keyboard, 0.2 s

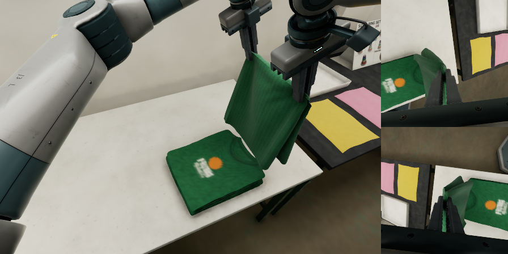R 277 297 373, 38 91 15, -85 41 -33, 8. L 197 295 578, 38 91 15, 85 -41 33, 8. Base. Head 0 48. Camera 738, 0 75 67, 100 0 0

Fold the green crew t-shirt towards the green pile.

R> d8 f1 w3 l1 x1 L> d7 f2 w2 l1 x1
